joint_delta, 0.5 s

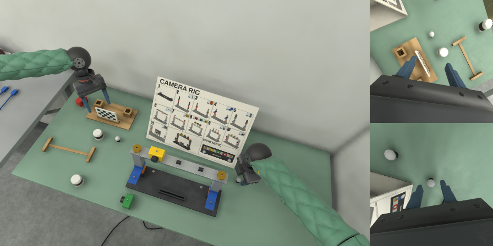R joints 93 68 -118 104 -96 66 -82, 696 -503 53, 1 0 -100, -88 -48 -1, 44. L joints 79 43 -88 95 102 -80 -80, 775 150 153, -22 -28 -93, -78 63 0, 72. Torso joints 728. Base. Camera 270 -313 978, 55 10 -83, 28 -96 8

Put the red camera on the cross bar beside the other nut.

R500500500500500500500500 L480542486427459553547500 B500500500
